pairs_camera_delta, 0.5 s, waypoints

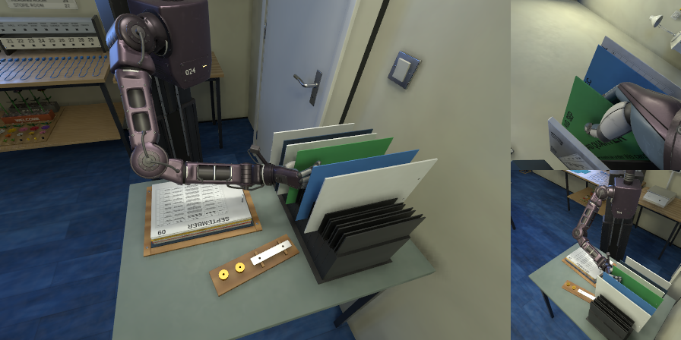R 164 -20 647, 89 -43 18, 40 51 -76, 9, tips 13 28 104, 18 50 105, 3 50 105, -10 51 102, -23 52 91. Base. Camera 660, 6 -72 -70

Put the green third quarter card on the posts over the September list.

position x=+4 y=-1 z=+1 grip=-9 thumb thumb_x=+0 thumb_y=+5 thumb_z=+0 index index_x=+0 index_y=-8 index_z=+0 middle middle_x=+0 middle_y=-8 middle_z=+0 ring ring_x=+0 ring_y=-8 ring_z=+0 little little_x=+0 little_y=-8 little_z=+0 | base forward=+0 left=+0 turn_left=+0.0
